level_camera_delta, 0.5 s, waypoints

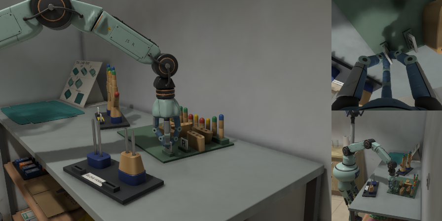R -5 320 928, 0 100 -1, 88 -1 -48, 3, tips 0 -8 147, 11 6 147, -7 3 147. Base. Camera 372, -1 22 97, 100 3 0

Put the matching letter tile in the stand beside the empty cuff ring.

R470419486500497501497t500505498i492496497m506497497 B500500500
